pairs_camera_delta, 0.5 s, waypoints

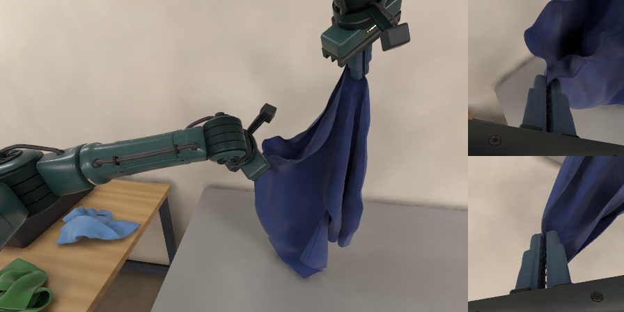R 245 -167 438, 46 39 80, -77 62 14, 4. L 53 7 539, 33 15 93, 56 76 -32, 3. Base. Head 9 29. Camera 831, 0 -88 -48

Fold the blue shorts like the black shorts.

R: position x=+28 y=+6 z=+27 rotation rx=-3.7 ry=-10.5 rz=-9.2 grip=+2 | L: position x=-5 y=-37 z=+14 rotation rx=-1.6 ry=+0.1 rz=+11.1 grip=-3 | base forward=+0 left=+0 turn_left=+0.0
